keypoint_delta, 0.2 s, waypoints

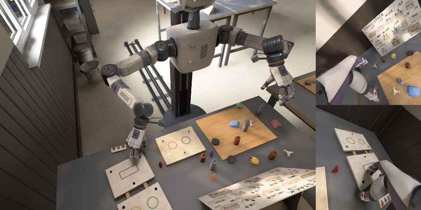R -153 804 471, -2 100 -3, -45 -4 -89, 61, tips 15 8 124, 24 85 125, 6 83 126, -10 40 66, -22 39 60. L 481 608 623, 0 100 0, -35 0 94, 96, tips 15 12 123, 21 -106 124, 4 -106 125, -13 -107 122, -28 -104 102. Base. Camera 878, -6 71 70, 100 8 0

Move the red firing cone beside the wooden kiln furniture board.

R542488482476500484527500509t500512500i500488500m500488500r500500499l500499499 L500500500
